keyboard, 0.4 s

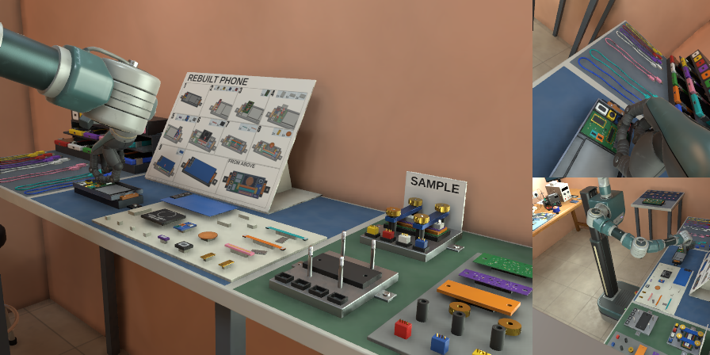R -364 314 1148, -1 100 1, -73 -1 68, 0, tips 16 40 104, 22 49 105, 7 45 63, -10 43 56, -22 41 51. Base. Camera 332, 0 25 97, 100 -1 0

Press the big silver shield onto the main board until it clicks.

> a1 r18 w3
